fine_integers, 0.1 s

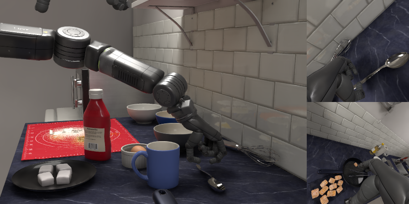R 555 12 1288, 0 0 -100, 100 0 0, 96, tips 15 -12 123, 21 106 124, 4 106 125, -13 107 122, -28 104 102. L 632 473 918, -6 -3 -100, -86 -50 7, 12, tips 17 -28 106, 17 -66 108, 6 -43 74, -10 -40 66, -21 -39 60. Camera 801 -385 1234, -34 93 -17, 94 34 0
55547,1229,128790,22198,22187,-4,9600,1493,-1202,12307,2112,10563,12425,394,10632,12533,-1255,10667,12163,-2816,10435,10224,63185,47299,91761,26740,-15313,-541,1158,1724,-2784,10611,1743,-6561,10750,615,-4322,7445,-962,-3967,6595,-2146,-3908,5956

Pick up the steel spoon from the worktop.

55562,1203,128785,22198,22187,0,9600,1492,-1200,12307,2112,10562,12425,393,10631,12533,-1256,10666,12164,-2816,10434,10224,63490,47581,91376,26776,-15352,-462,1181,1739,-2784,10602,1743,-6533,10708,609,-4373,7441,-967,-3966,6604,-2128,-3909,5989
